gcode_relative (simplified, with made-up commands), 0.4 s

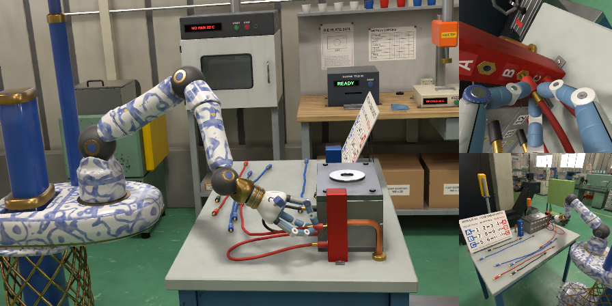R 662 -265 929, 86 -7 -51, -51 3 -86, 9, tips 0 -15 142, 9 5 144, -10 6 144. Base. Camera 543 -1727 1525, -5 97 -26, 100 4 -6

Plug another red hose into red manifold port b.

G91 G1 X9.2 Y-0.5 Z0.2 A0.0 B0.0 C0.0 S5.8
M100 (thumb) 0.0 1.4 -0.4
M100 (index) -3.1 -2.1 -3.7
M100 (middle) 3.0 -1.9 -3.0
